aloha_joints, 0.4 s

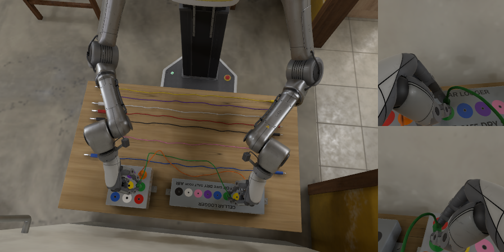R joints 31 23 -20 88 33 -58 49, 760 -172 109, 10 57 -82, 99 -17 1, 2, tips 17 38 134, 17 64 135, 7 49 68, -11 47 60. L joints 32 29 -32 85 34 -48 59, 761 165 78, 11 -57 -82, -98 -18 -1, 0, tips 17 -40 134, 18 -61 135, 7 -48 67, -11 -46 60. Torso joints 832. Base. Camera 829 27 1045, -31 -4 -95, -10 99 -1
[0.564, 0.510, -0.558, 1.480, 0.592, -0.835, 1.031, 0.00, 0.017, -0.040, 0.134, 0.018, -0.061, 0.135, 0.007, -0.048, 0.067, -0.011, -0.046, 0.060, 0.540, 0.407, -0.349, 1.530, 0.581, -1.006, 0.857, 0.02, 0.017, 0.038, 0.134, 0.017, 0.064, 0.135, 0.007, 0.049, 0.068, -0.011, 0.047, 0.060, 0.832, 0.000, 0.000, 0.000]

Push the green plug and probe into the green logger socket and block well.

[0.563, 0.504, -0.562, 1.467, 0.592, -0.828, 1.027, 0.00, 0.020, -0.069, 0.120, 0.023, -0.032, 0.121, 0.007, -0.048, 0.067, -0.011, -0.046, 0.061, 0.535, 0.402, -0.352, 1.512, 0.580, -0.990, 0.849, 0.00, 0.019, 0.063, 0.125, 0.022, 0.040, 0.125, 0.007, 0.049, 0.068, -0.011, 0.047, 0.060, 0.831, 0.000, 0.000, 0.000]
